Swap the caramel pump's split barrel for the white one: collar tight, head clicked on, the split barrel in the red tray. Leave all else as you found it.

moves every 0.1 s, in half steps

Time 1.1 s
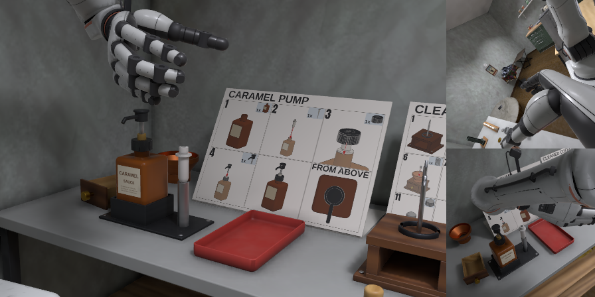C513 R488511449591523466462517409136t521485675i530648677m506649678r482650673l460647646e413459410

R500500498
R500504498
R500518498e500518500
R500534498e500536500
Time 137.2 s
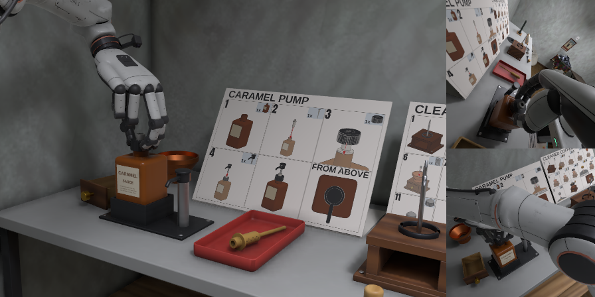C513 R454560520500600500573499432035t519540676i534595678m509597677r485561580l469559572e413487437

Rt500499500i500501500m500501500
Rt500499500i500501500m500501500
R498496498t500498500i499501500m500501500
Rt500497500i499501500m500501500
Rt500493500i499505500m500505500r500499502l500499502
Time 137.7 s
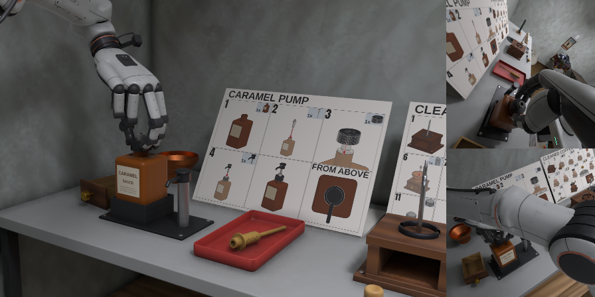C513 R454559520500600500572500431040t518538676i535599678m509600678r485561580l469559572e413487437

Rt502492501i499506500m500507500r500500505
Ri499505499m500505500r500498505l501497507
Ri500502499m500500501r501496506l501499504
Rt501499500i500499500m500498500r501497506l501498507
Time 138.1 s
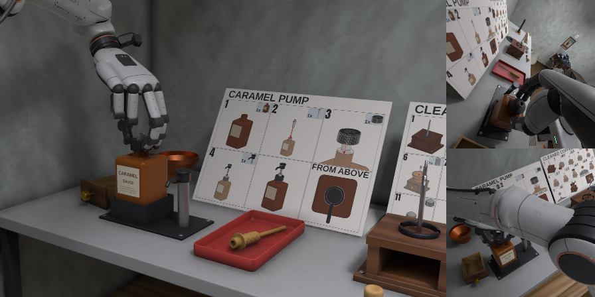C513 R454559520500600500572500430054t520530677i534605678m509607678r486559585l469557577e413487437

Rm500498500r500498505l501499506
Rl501498504
Rr500500503l501500502
R500494498500498502500
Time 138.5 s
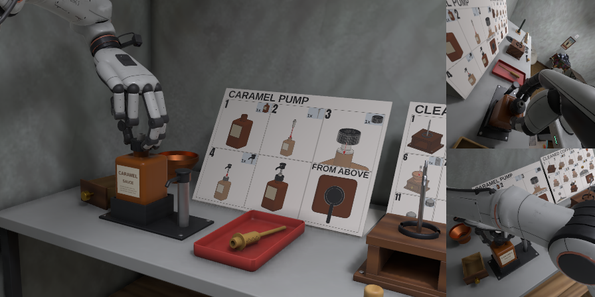C513 R454559520500600500572500430053t521529677i534604678m509604678r486556592l470555584e413487437

R503476497501488513500r500501502
R507456495503476525500t501502500i500498500m500497500
R516444491502464535500t501506499m500497499r500501500
R522450493499456539500t500502500m500498500r500500501
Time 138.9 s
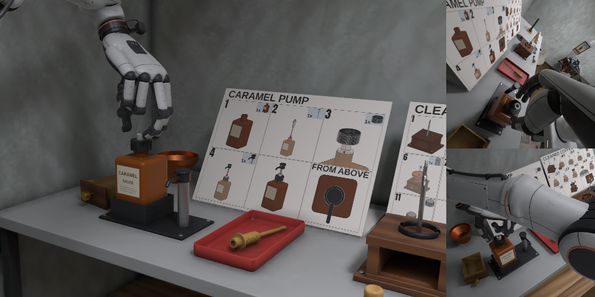C513 R454553520487599500579510440050t521530677i534602678m509603678r486557593l470555584e415485433

R526466492499450541500t500506499i500497499m500497499r500500499l500500499
R524486493497446540500t500498500i500499500m500500501r500500501l500500501
R525496491498442538500i500501500l500500501
R527500490500442535500
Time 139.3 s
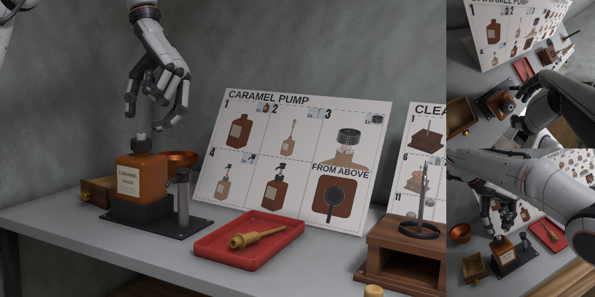C513 R458547518457589485589539478047t521533676i534601678m509601678r486557594l470555585e421485433

R527500488505440534500
R525500489507438532500
R523502489509436531500
R521502488512436529500
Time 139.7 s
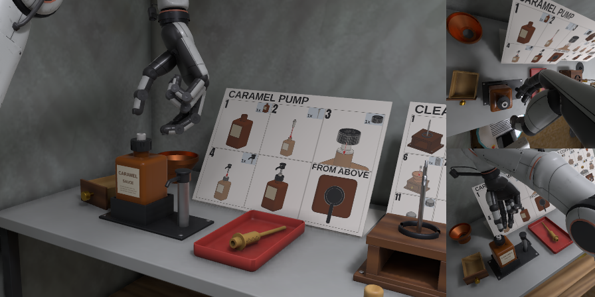C513 R463547515448578465576561521049t521531676i534602678m509602678r486557594l470555585e428487434

R519504490515436526500
R519504490519434525500
R515504489521434523500
R513506489522432521500
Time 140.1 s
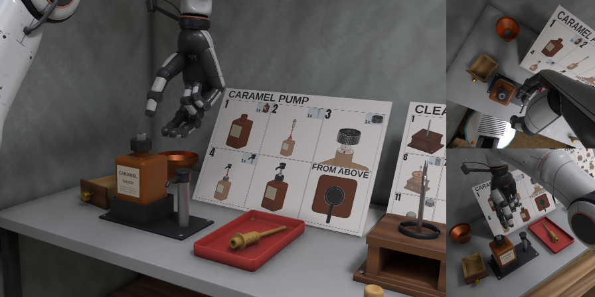C513 R467547513454574451548568556049t521531676i534602678m509602678r486557594l470555585e433489434

R511508488525432518500
R511508488527434516500
R509508486529434515500
R509510486529434515500
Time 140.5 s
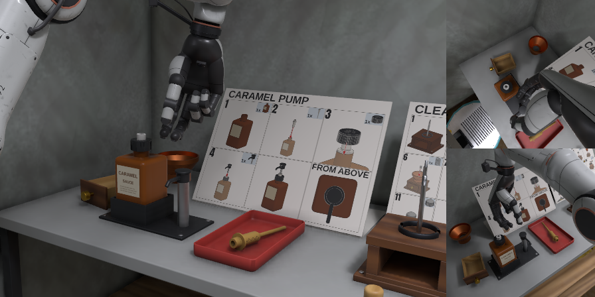C513 R471549510471578445502558582049t521531676i534602678m509602678r486557594l470555585e435489433

R509512486532436511500
R507514485535438510500
R508512481537440510500
R510512482539444509500
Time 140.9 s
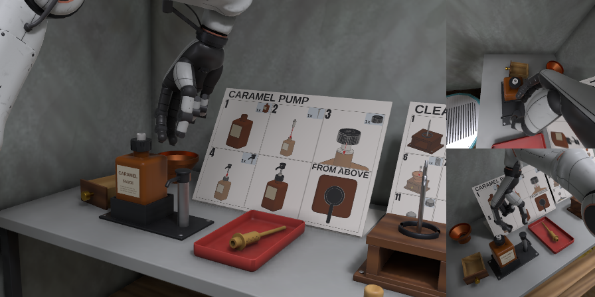C513 R474553508491591460451531582049t521531676i534602678m509602678r486557594l470555585e436487428

R510514482542448505500
R508514481542450503500
R508512481539456501500
R507510485533464499500
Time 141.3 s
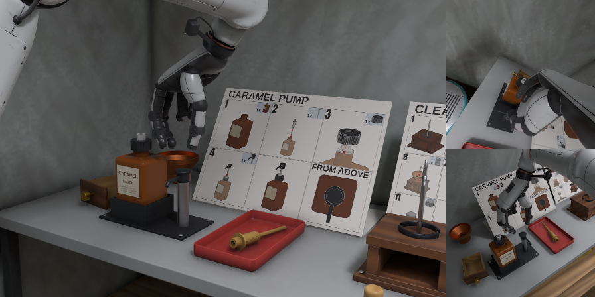C513 R476557506499599489423506563049t521531676i534602678m509602678r486557594l470555585e435484422

R505516489522476501500
R504520493510488500500
R501516496
R498506498500500500500
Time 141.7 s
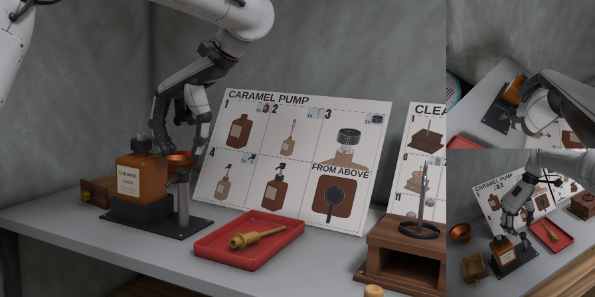C513 R477561506500600500416500554049t521531676i534602678m509602678r486557594l470555585e435484420

hold
hold
hold
R501516496500494500500
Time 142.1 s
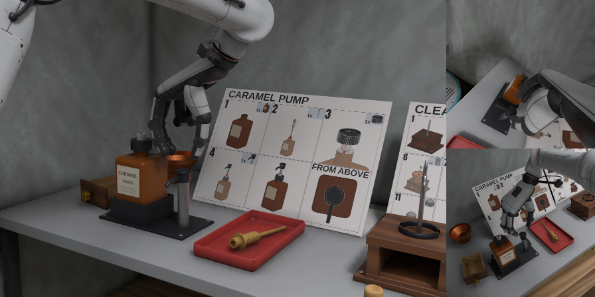C513 R477561506500600500416500554049t521531676i534602678m509602678r486557594l470555585e435484420

R503534495500490500500
R503542497500490500500
R501540496500492500500
R499538496
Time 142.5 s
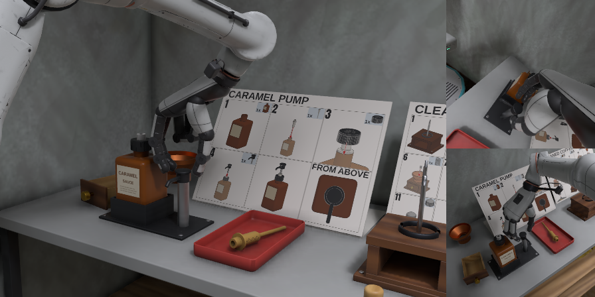C513 R478570505500600500412500548049t521531676i534602678m509601678r486557594l470555585e437485423

R498530498500498500500
R498516500m500502500
R498508500
Rm500505500
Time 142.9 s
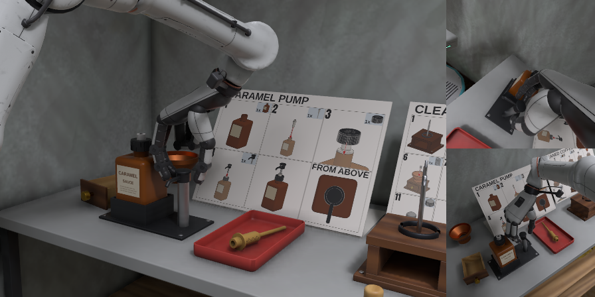C513 R478573505499600501412499547047t521531676i534602678m509598677r486557594l470555585e439486423

Rt500504500i500496500m500495500
Rt500510501i500490501m500490501
Rt500511500i500489500m500489500
Rt500511500i500488500m500490500
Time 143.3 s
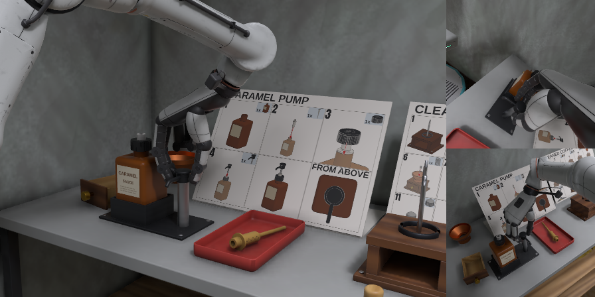C513 R478574505500600500412500547029t522540677i534593678m509589678r486557594l470555585e438486424

Rt500510500i500494500m500495500
Rt500498500i500495500m500501500
Rt500503498i500498499m500496498r500500499l500500499
Rt501513496i499494498m500491496r500500496l501500496
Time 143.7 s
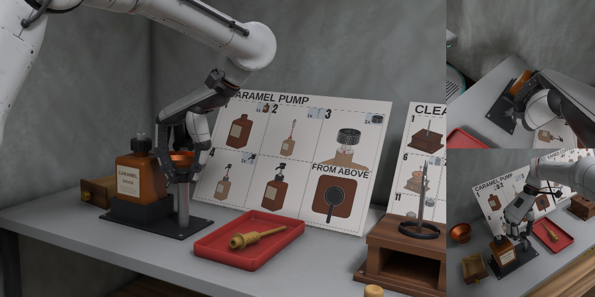C513 R478574505500600500412500547021t522543676i534585678m509586678r486557594l470556584e438486424

Rt502523493i498491496m499488495
Rt502523493i498490497m499487495r500500496l501501496
Rt501516495i499493498m499490496r500500496l501501496
Rt500515496r500500496
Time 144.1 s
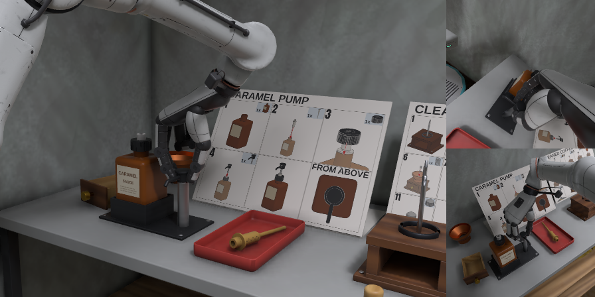C513 R478574505500600500412500547018t522545676i533584677m508586678r486557588l470557579e438486423

Rr499501496l500501497
Rr499501496l500501497
hold
R498484498i499494498r500501496l500501497
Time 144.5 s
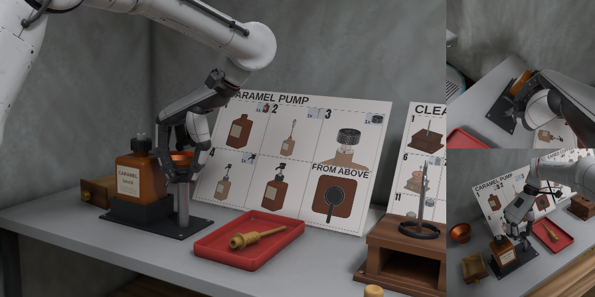C513 R478574505500600500412500547018t522545676i534584677m508586678r486557583l470558575e438486423

R498460498
R498438498
R498426498r500502499l500501498
R500424500t500517495m500490496l500501499
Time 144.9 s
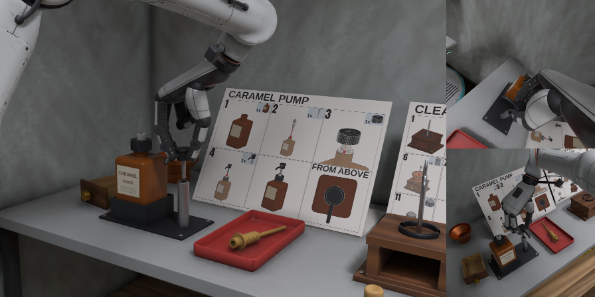C513 R478560505500600501412500547018t522545676i534584677m508586678r486559580l469559572e437485422

R500422500t501519494i498492497m500489495r499502499
R498422498t501522493i498491497m500487495r499502499
R498422498t501523493
R493424503
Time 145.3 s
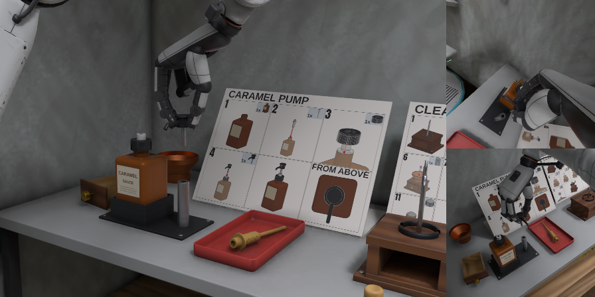C513 R478543505500600501412500547018t522545676i533584677m509586678r485561580l469560572e436484421

R481430510
R458444523
R432466538
R420484546
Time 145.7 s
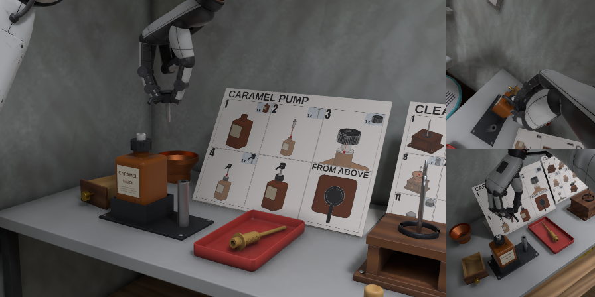C513 R467534511500600500412500547018t522546676i533584677m509586678r485561580l469560572e434484423

R422492546500502500500t500520494i499492497
R436498537502502500500t501522493i498490497m499486494
R455504525
R475506513i498491497
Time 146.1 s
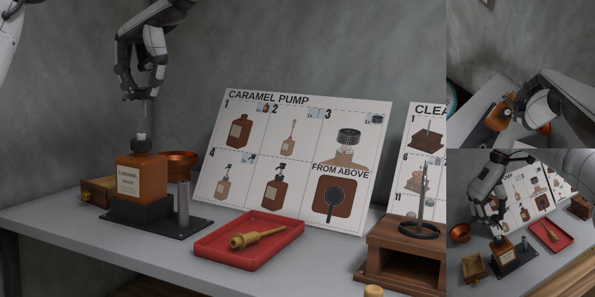C513 R456533518501600499412501548017t522545676i533583678m508586678r485561580l469560572e429483424

R487502505
hold
R498498498t500516496i499494498m500490496
R500500498t500515496
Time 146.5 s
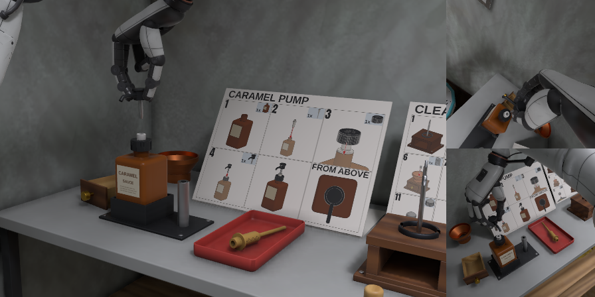C513 R454534519500600500412500548018t522545676i533584677m508586678r485561580l469560572e428483424

hold
hold
hold
R498510498
R498520498
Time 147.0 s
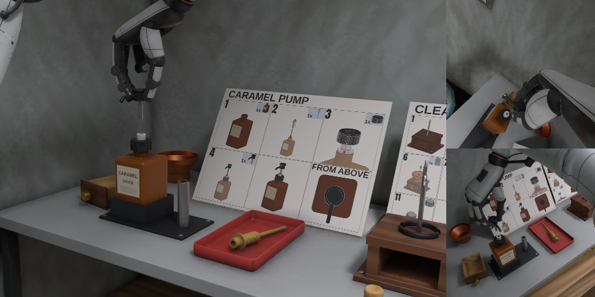C513 R454534519500600500412500548018t522545676i533583677m508586678r485561580l469560572e428483424

R500524498
R500520498t500517495
R501520496t500516495i499495498
R499518496
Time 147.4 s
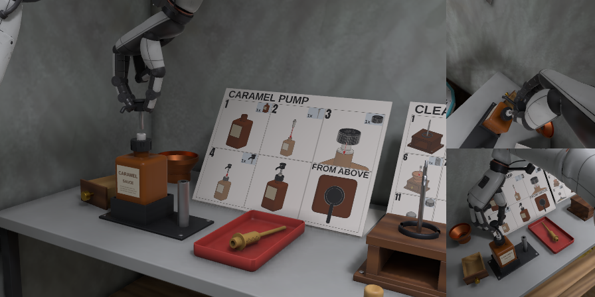C513 R454540519500600500412500548018t521545676i533584677m508586678r485561580l469560572e428483423

R498516498
R498514498
R500508498
hold
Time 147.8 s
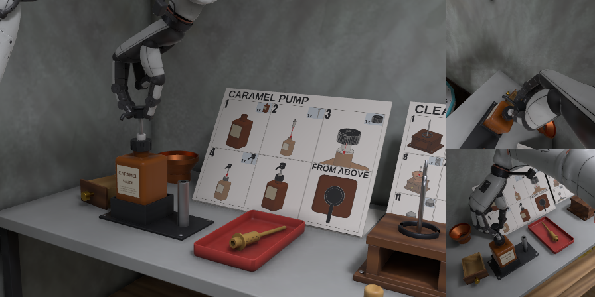C513 R454544519500600500412500548018t522545676i533584677m508586678r485561580l469560572e428483423

hold
hold
R498506498t500518495i499493498m500488495
R498512498t500519494
R500512498
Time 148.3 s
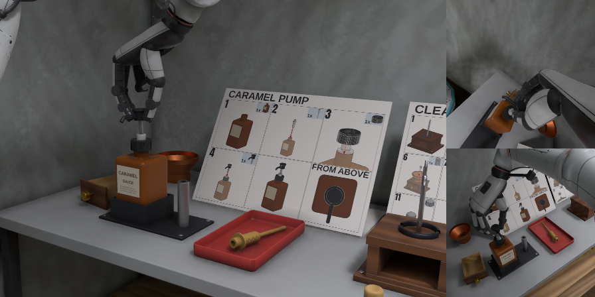C513 R454545519500600500412500548018t521545676i533583677m509586678r485561580l469560572e428482423

R500508498
R500512498t500523493i498492497m499486494
R500514498t501526491i498490496m499485493
R500516498t501529490i498489496m499484493
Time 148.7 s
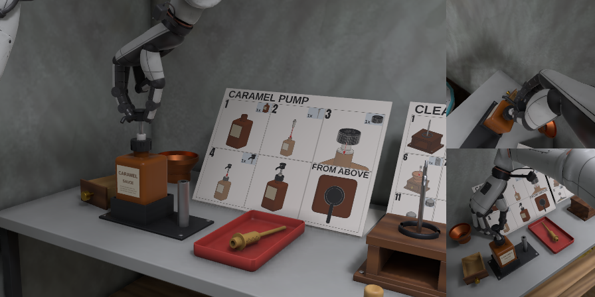C513 R454545519500600501412500548017t521545676i533583677m508585678r485561580l469560572e428482423

R500516498
R500518498
R500518498
Rt503529490i498489496m500485494
hold
R500508498
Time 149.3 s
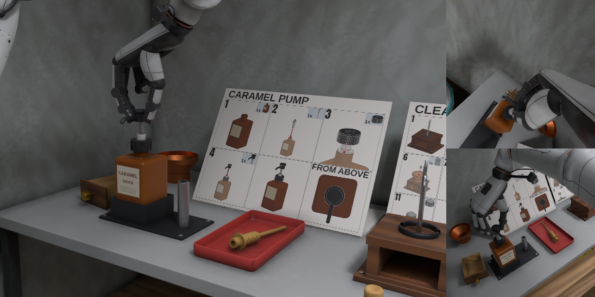C513 R454546519500600501412500548017t521545676i533583677m509585677r485561580l469560572e428482423

R500498498t502522493i499491497m499489495
R500496498t500508498i499497499m500496498
Rt500499500i500501500m500500499
Rt500499500m500501500
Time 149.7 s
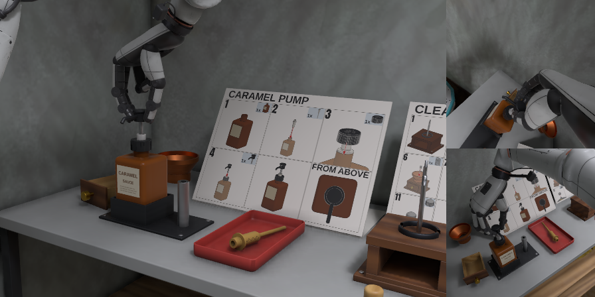C513 R454545519500600500412500548019t522544676i533583677m509586678r485561580l469560572e428483423

Rt500499500i500501500m500501500
Rt500498500i500502500m500502500
Ri500503500m500503500
Rt500498500
Rt500500499i500503500m500503500r500498503l501498503
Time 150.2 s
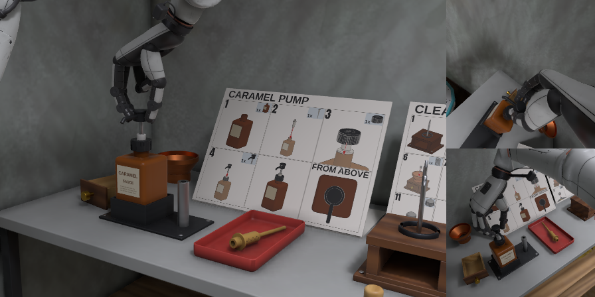C513 R454545519500600500412500548025t521541676i534587677m509589678r485561580l469560572e428482423

Rt500501500i500503500r501496505l500498504
Rt500500501i500503501r500498509l501497508
Rt500500501i500503501r500499506l500499505
Rl500500504
